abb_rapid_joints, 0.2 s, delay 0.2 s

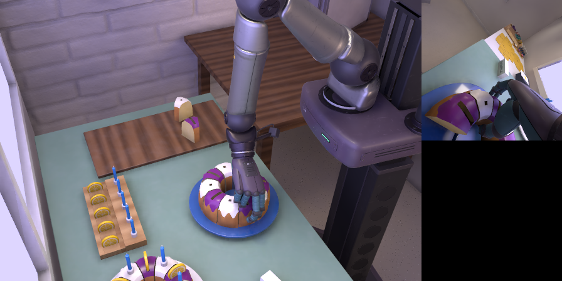R joints -8 52 -14 128 -84 -50 -17, 355 88 62, 22 3 -98, -12 99 0, 67, tips 15 4 125, 24 86 125, 6 87 126, -10 42 60, -22 41 55. Torso joints 819. Base. Camera 658 795 945, -21 -73 -65, -96 29 0
MoveAbsJ [-7.8,51.8,-14.0,128.1,-84.0,-49.8,-17.4], vmax, fine, tool0;
g_MoveTo 67.3;
Set_thumb [14.6,4.4,124.7];
Set_index [23.7,86.5,125.2];
Set_middle [6.2,86.8,125.7];
Set_ring [-9.8,42.1,60.3];
Set_little [-21.8,40.6,54.8];
Set_torso [818.9];
Set_base [0.0,0.0,0.0];

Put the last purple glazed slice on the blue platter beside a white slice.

MoveAbsJ [-8.1,49.2,-14.6,129.1,-85.8,-49.7,-15.4], vmax, fine, tool0;
g_MoveTo 74.7;
Set_thumb [14.8,1.6,124.6];
Set_index [23.7,91.4,125.2];
Set_middle [6.2,91.6,125.6];
Set_ring [-9.8,42.1,62.3];
Set_little [-21.9,40.6,57.8];
